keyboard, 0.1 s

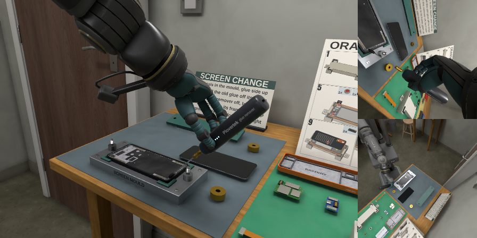R 58 158 354, 46 83 -31, 56 0 83, 21, tips 12 21 104, 20 55 105, 5 55 106. Base. Camera 286, 1 34 94, 100 -2 0

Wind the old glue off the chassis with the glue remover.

> x15
